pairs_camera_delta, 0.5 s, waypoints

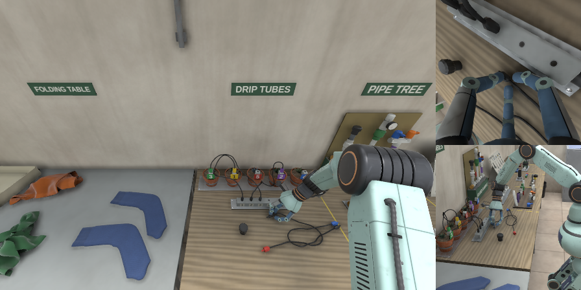R 269 324 761, -47 72 52, 88 41 24, 20, tips 0 -18 147, 15 9 146, -16 9 146. Base. Camera 1550, 0 -82 -58

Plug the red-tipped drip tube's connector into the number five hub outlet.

position x=+0 y=+0 z=+1 grip=-17 thumb thumb_x=+0 thumb_y=-15 thumb_z=+0 index index_x=-10 index_y=-6 index_z=-3 middle middle_x=+10 middle_y=-6 middle_z=-2 | base forward=+0 left=+0 turn_left=+0.0
